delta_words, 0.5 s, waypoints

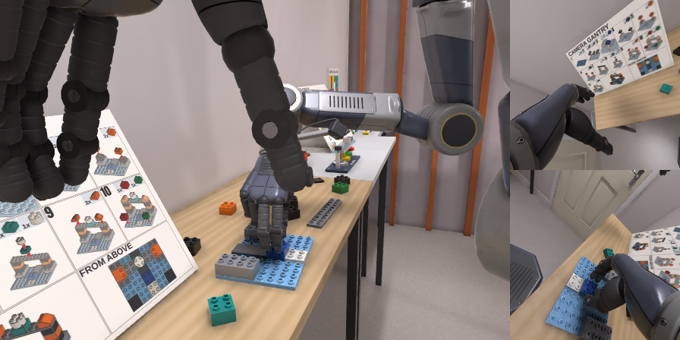R 25 255 508, -1 100 0, -34 0 -94, 32, tips 15 22 124, 22 69 125, 6 69 125, -10 43 56, -22 42 51. L -44 36 153, 0 100 0, 98 0 -20, 96, tips 15 12 123, 21 -106 124, 4 -106 125, -13 -107 122, -28 -104 102. Base. Camera 296, -1 26 97, 100 5 0

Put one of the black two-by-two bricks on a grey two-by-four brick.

R right 7 up 37 away 31 ccw 15 open 23t500489500i501513500m500512500r500498505l501498506 L right 0 B500500500
